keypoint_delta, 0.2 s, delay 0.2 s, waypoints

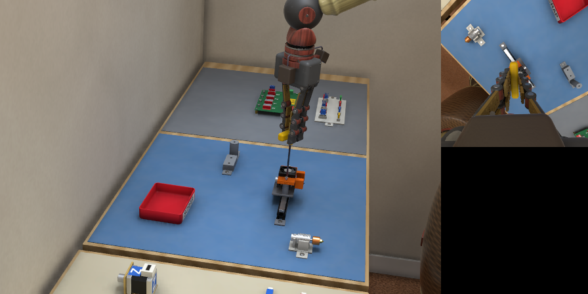R 187 651 1465, -1 100 -1, -72 0 70, 14. Camera 844, 2 43 90, 100 -4 0

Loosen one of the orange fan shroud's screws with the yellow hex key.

R500500500471500506527500498
